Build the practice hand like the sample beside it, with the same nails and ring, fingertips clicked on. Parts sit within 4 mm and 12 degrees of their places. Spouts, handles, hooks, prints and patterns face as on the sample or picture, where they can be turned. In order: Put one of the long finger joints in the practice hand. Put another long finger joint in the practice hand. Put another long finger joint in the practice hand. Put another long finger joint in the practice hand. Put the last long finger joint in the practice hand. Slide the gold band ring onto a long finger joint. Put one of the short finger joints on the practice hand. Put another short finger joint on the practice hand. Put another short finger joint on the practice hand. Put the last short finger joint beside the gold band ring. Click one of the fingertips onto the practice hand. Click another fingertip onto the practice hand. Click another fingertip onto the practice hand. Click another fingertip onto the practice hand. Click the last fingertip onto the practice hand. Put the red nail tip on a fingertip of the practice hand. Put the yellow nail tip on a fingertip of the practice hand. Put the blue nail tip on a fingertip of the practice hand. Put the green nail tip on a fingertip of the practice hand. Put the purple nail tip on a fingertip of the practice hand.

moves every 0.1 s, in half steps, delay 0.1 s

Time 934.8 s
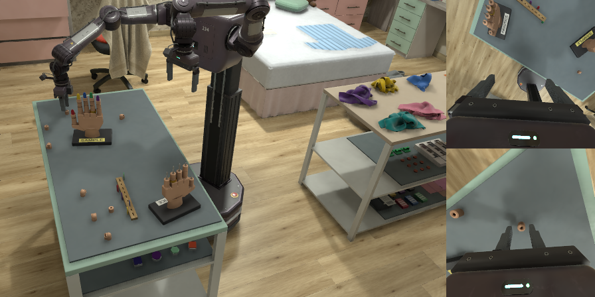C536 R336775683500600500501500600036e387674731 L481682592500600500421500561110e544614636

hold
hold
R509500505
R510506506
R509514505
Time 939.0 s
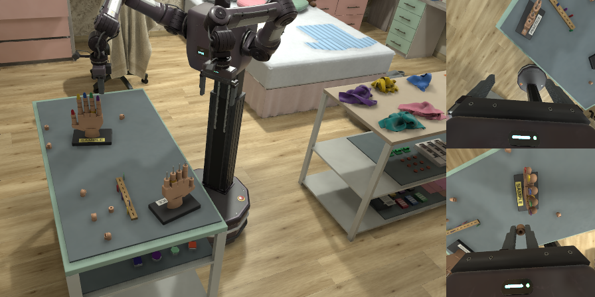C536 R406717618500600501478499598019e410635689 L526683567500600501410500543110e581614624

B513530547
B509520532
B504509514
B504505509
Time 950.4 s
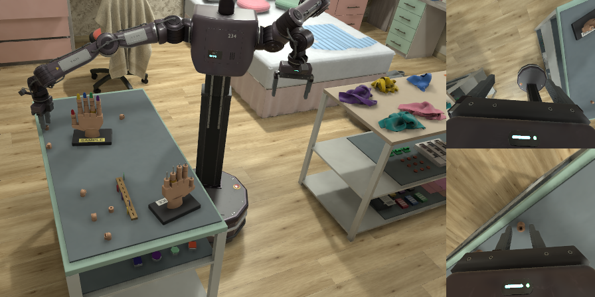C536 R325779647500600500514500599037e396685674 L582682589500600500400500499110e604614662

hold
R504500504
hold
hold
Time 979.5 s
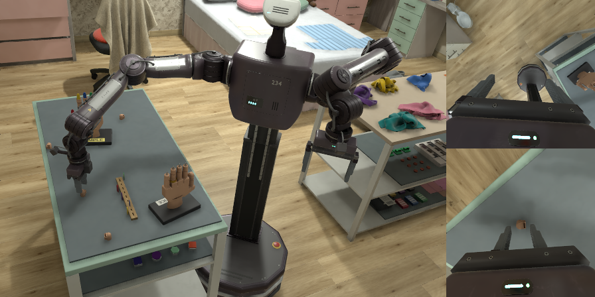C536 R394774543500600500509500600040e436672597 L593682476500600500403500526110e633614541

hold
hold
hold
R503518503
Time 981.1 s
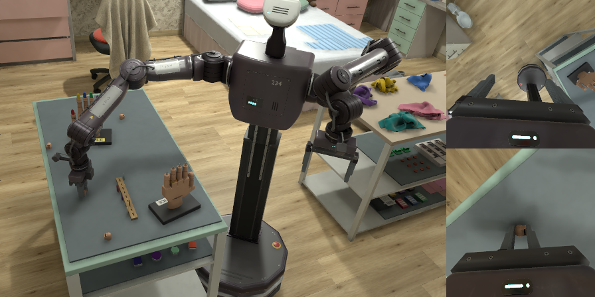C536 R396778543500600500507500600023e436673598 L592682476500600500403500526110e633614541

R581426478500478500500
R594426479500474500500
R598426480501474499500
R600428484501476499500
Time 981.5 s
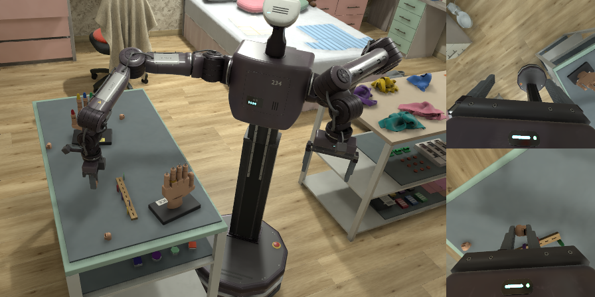C536 R413762538499600499490500600023e435667605 L593682476500600500403500526110e633614541

R601430488501476499500e500476506
R603430495501476499500e501474501
R605430496500478500500e504468496
R606434501501478499500e506460490
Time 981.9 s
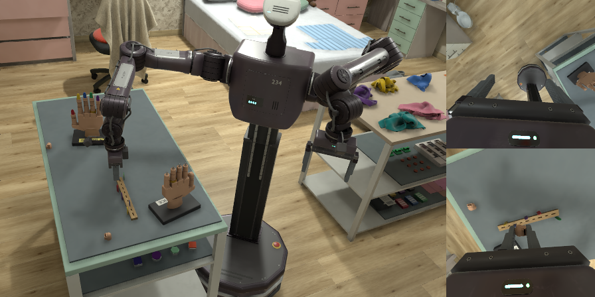C536 R435746535499600500472500596023e435661608 L593682476500600500403500526110e634614541

R608434505501478499500e509458484
R608436508501478499500e512454481
R608438510501478499500e517446475
R613448514501478499500e522438472
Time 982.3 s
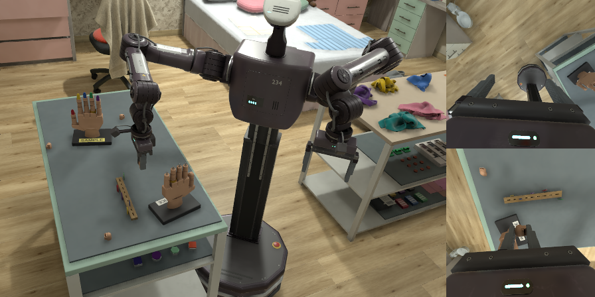C536 R458732536499600499456500590023e437651605 L593682476500600500403500526110e633614541

R616460517501478499500e526440467
R609470519501480499500e529444467
R599480518501482499500e526458464
R575494515500488497500e519478469
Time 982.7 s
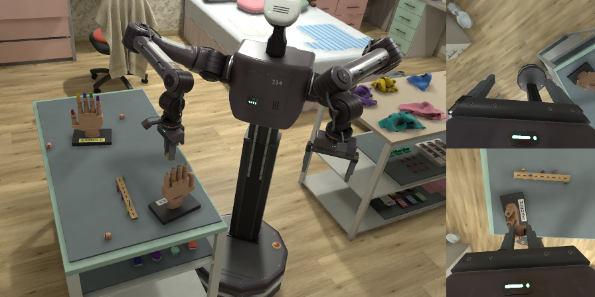C536 R482724540499600500442499582023e443639599 L593682476500600500403500526110e633614541

R549506511500492497500
R524506506
hold
R501500501
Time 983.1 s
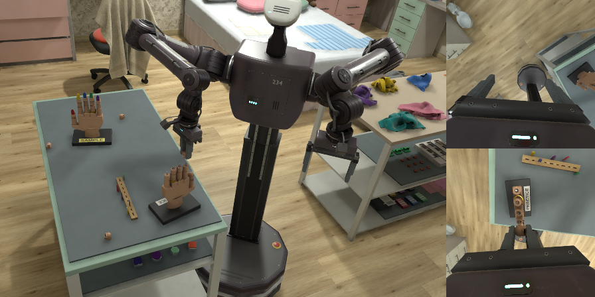C536 R491725541500600500438500578023e444638596 L593682476500600500403500526110e633614541

hold
R500502503
R501516501500498500500
R501532501
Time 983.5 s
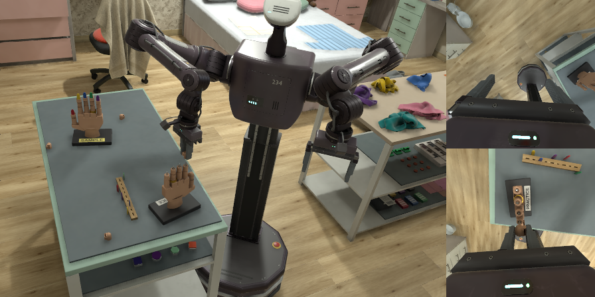C536 R491725541500600500438500578023e444639596 L593682476500600500403500526110e634614541

R500530500
R500520500
R500520503
R502524504
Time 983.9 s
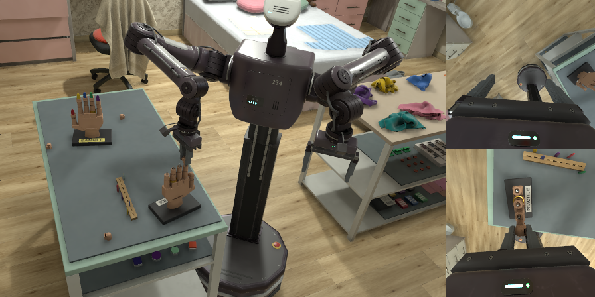C536 R490731541500600500437500578023e444641594 L593682476500600500403500526110e633614541

R503530503
R503534503
R503532503
hold
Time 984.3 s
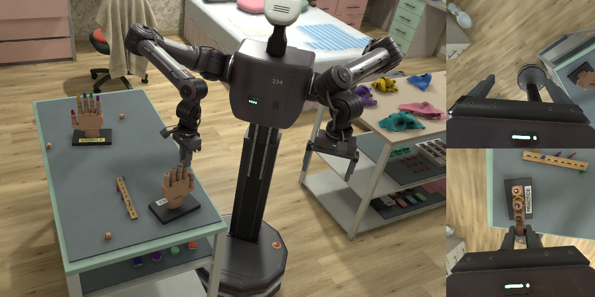C536 R490733541499600499438501578023e443642593 L593682477500600500403500526110e633614540

hold
hold
R502516504
R502504504503498500513e503496497
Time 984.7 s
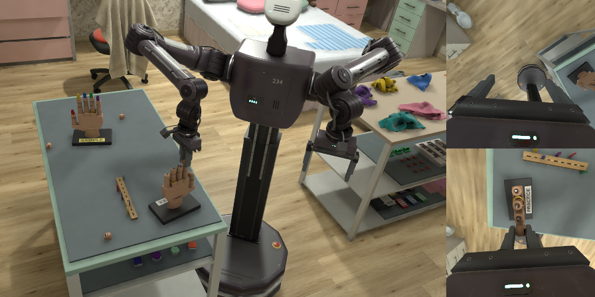C536 R490733541499600499438500578023e444642593 L593682477500600500403500526110e633614540

R503502503e503492497
hold
R503500503499500499500
hold
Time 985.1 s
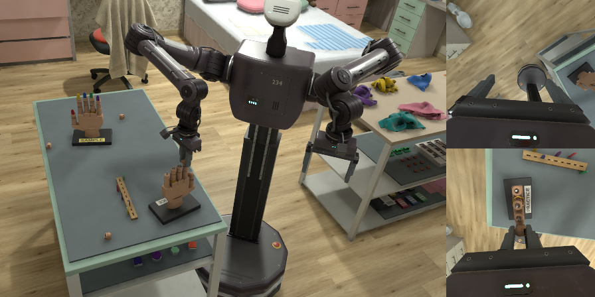C536 R491734541499600500437500578035e444641593 L593682476500600500403500526110e633614541

hold
R502494504
R501466501
R501440501
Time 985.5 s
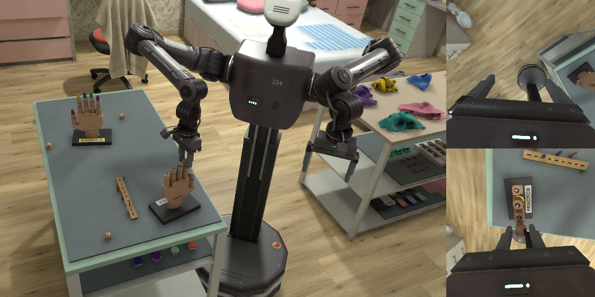C536 R491732541500600500437500578036e444640595 L593682476500600500403500526110e634614541

R503456503
R502484504
hold
R500500500
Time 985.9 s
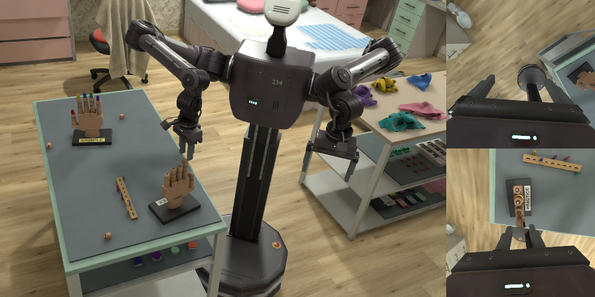C536 R491725541500600500437500578036e444639596 L593682476500600500403500526110e633614541

hold
hold
hold
R500500503
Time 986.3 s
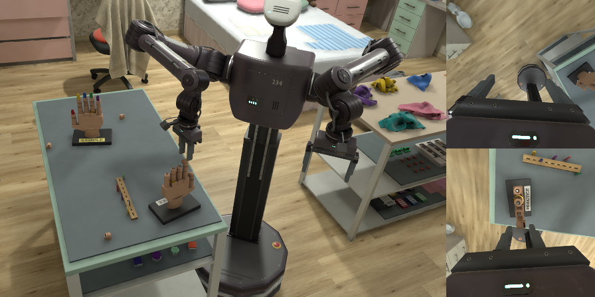C536 R491725541500600500437500578036e444639596 L593682476500600500403500526110e634614541

hold
hold
hold
B497497500
B487489500
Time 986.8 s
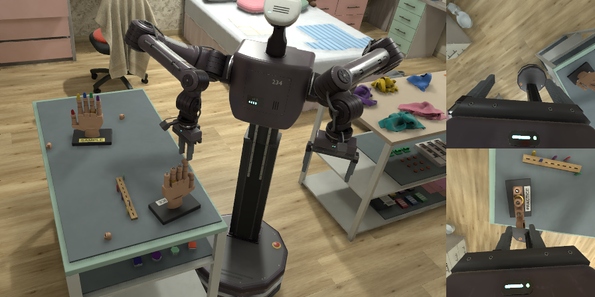C536 R490725541500600500437500578036e444639597 L593682476500600500403500526110e633614541

B475480500
B468474500
B468475499
B476481499
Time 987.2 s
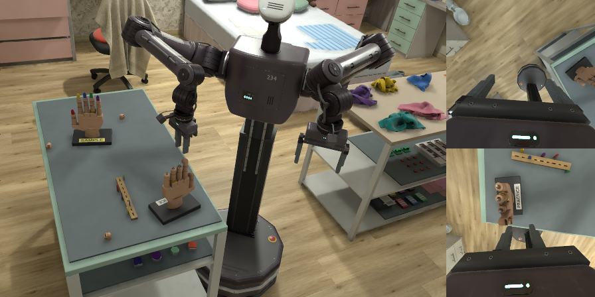C536 R484725557500600499437500578036e437639612 L586681492500600500403500526110e628614556

B489491500
hold
hold
hold
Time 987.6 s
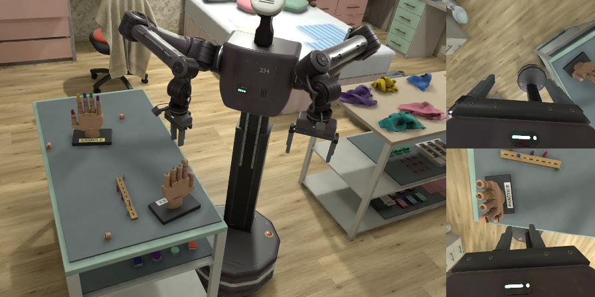C536 R482725559500600500437500578036e436638614 L585683493500600500403500526110e625614558

hold
hold
hold
hold
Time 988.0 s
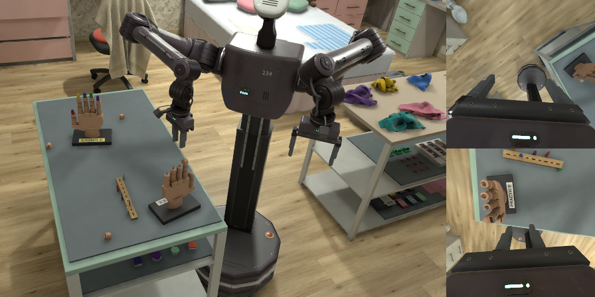C536 R482725560500600500437500578036e436639615 L585681495500600500403500526110e626614559

hold
hold
R462508501500520500504
R418514508500540500500
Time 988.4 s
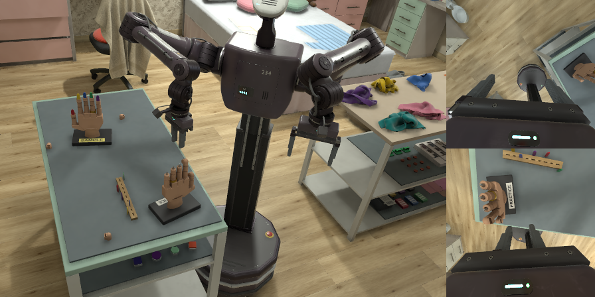C536 R479726559500600500442500581036e434640617 L585683493500600500403500526110e625614559

R390520512499554499500
R377526512499562501500e475540555
R375528512500566500500
R376526510500568500500 L503500500
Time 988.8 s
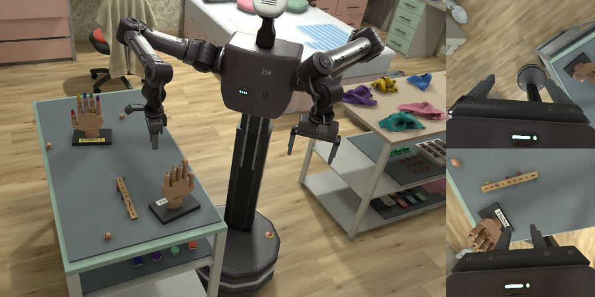C536 R453731561501600500484501599040e429651630 L584682495500600500403500526110e625614559

R378528514501570501500e491532535
R378530517501570501500e494524524
R378528520499574501500e496524520
R378530523499576501500e497522513
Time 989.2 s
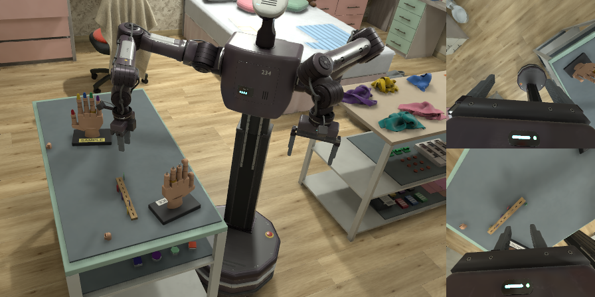C536 R425738564502600500538500593040e427658637 L585682494500600500403500526110e625614559

R378532526499578501500e497520503
R380532530499582501500e497522495
R381532531497584500500
R384534534496586499500
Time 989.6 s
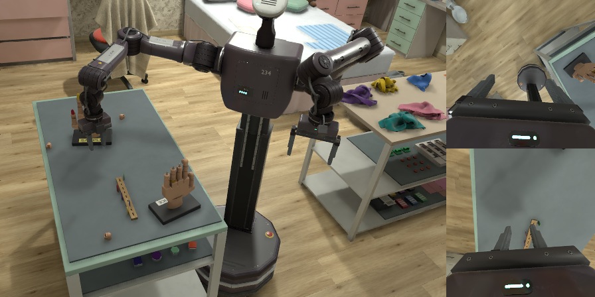C536 R398746571502600498584499554040e426663639 L584682494500600500403500526110e625614559

R386534541494590500500
R389534544494592500500
R394534548493594502500e498520469
R400536550493594505500
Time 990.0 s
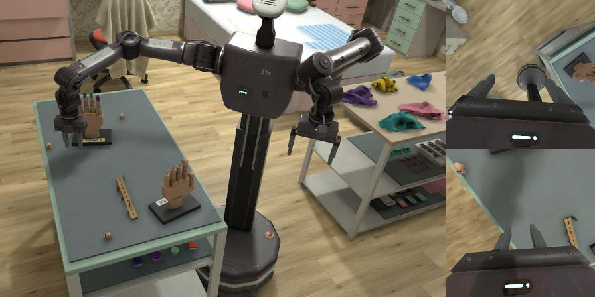C536 R373755581500600493599499486040e426666635 L584682494500600500403500526110e626614559

R407538557492594506500
R413534559491592508500
R420536566489592509500
R426536568489594512500
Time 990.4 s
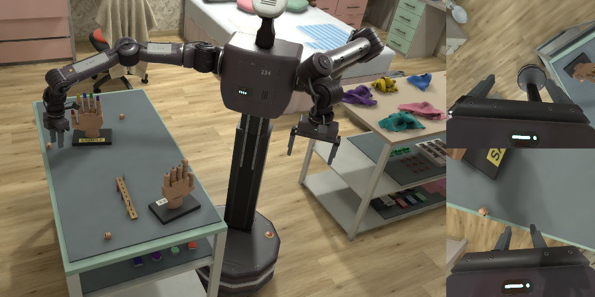C536 R353764595490599491565500424040e426672632 L584682494500600500403500526110e626614559

R436534569492588515500
R447532566495580514500
R464528553497562513500
R481524537498540509500
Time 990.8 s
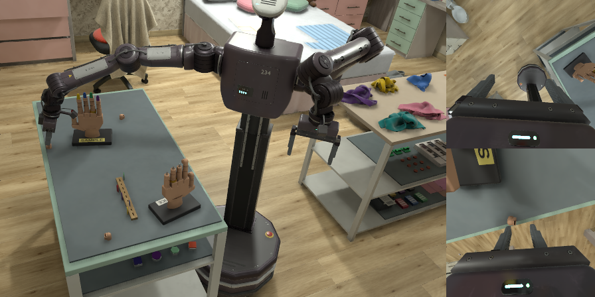C536 R341771609476597497511500401040e426678631 L584682494500600500403500526110e626614559

R494512519499520504500
R502502504
hold
hold
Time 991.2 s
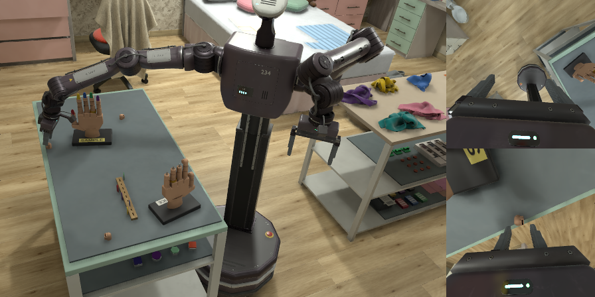C536 R339773611474597499502500400040e427680630 L585682494500600500403500526110e625614559

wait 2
R506496502
R507494501
hold
R506496502
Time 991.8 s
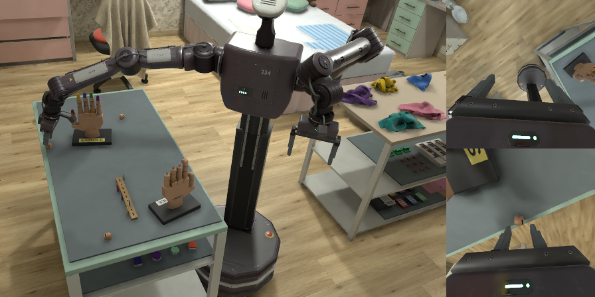C536 R339773611474597499503500400040e426680631 L584682494500600500403500526110e625614559

hold
hold
R506518505500502500500
R505536510e506522481
R503536505500502503500e505526483
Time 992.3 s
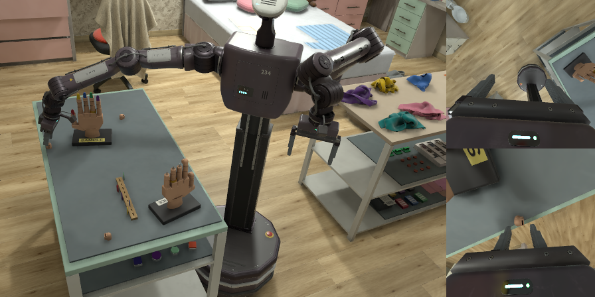C536 R340776612475597499502500400040e427682630 L585682494500600500403500526110e625614559

R504526501499502501460e505524483
R506514502
hold
hold
